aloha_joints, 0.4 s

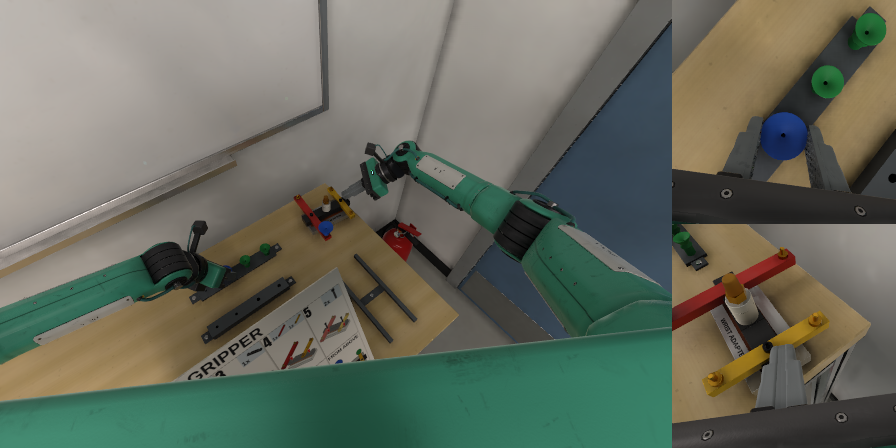R joints 53 21 -66 46 -65 63 -93, 706 -98 56, -1 79 -61, 100 3 3, 0. L joints 34 56 -70 113 -142 55 34, 492 244 36, 36 -20 -91, -47 -88 1, 38. Torso joints 803. Base. Camera 119 -5 743, 57 -6 -82, -10 -99 0
[0.594, 0.979, -1.230, 1.970, -2.480, 0.956, 0.599, 0.35, 0.924, 0.373, -1.149, 0.801, -1.126, 1.094, -1.631, 0.00, 0.803, 0.000, 0.000, 0.000]

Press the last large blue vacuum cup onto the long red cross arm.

[0.620, 0.985, -1.216, 1.998, -2.445, 0.995, 0.594, 0.26, 0.918, 0.349, -1.173, 0.754, -1.152, 1.089, -1.636, 0.00, 0.801, 0.000, 0.000, 0.000]
